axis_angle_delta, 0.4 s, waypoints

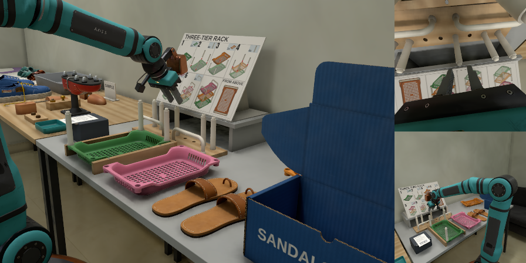R 606 229 929, 55 23 -80, -39 92 0, 32. Base. Camera 91 -925 1195, 44 85 -29, 89 -46 1

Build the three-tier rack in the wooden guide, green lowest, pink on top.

position: 1.1 0.4 -5.2
base: 0.0 0.0 0.0
